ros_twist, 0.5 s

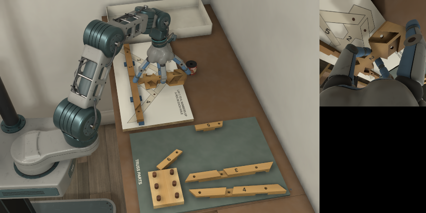R 501 372 90, 4 -8 -100, 14 -99 9, 22, tips 0 -19 157, 109 0 149, 0 21 157, -109 0 149. Base. Camera 472 -750 1115, 1 68 -73, 100 -3 -2

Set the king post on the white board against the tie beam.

twist: {linear: {x: -0.067, y: 0.128, z: -0.047}, angular: {x: -0.04, y: -0.02, z: 0.00}}
gripper: {position: 0.006}
thumb: {thumb_x: 0.000, thumb_y: 0.000, thumb_z: 0.000}
index: {index_x: 0.000, index_y: 0.000, index_z: 0.000}
middle: {middle_x: 0.000, middle_y: 0.000, middle_z: 0.000}
ring: {ring_x: 0.000, ring_y: 0.000, ring_z: 0.000}
cmd_vel: {linear: {x: 0.000, y: 0.000}, angular: {z: 0.000}}
